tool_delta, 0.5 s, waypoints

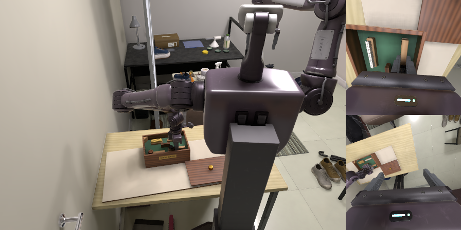R 405 421 1097, 0 100 0, 100 0 -10, 110. L -12 969 988, -1 100 0, 16 0 -99, 15. Base. Camera 1878, -2 60 80, 100 3 0

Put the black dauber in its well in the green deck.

R500501500 L499500505500500500485 B500500500
